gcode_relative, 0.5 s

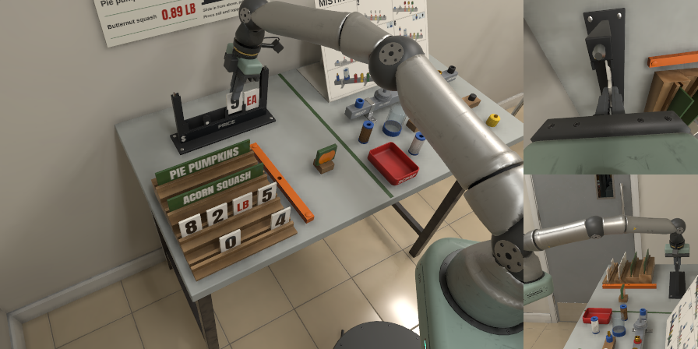R 608 -458 115, 20 16 -97, -62 78 0, 4. Camera 416 369 807, 8 -63 -77, -98 -17 4

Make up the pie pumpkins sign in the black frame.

G91 G1 X0.3 Y0.1 Z-10.2 A0.0 B0.0 C0.0 S0.0
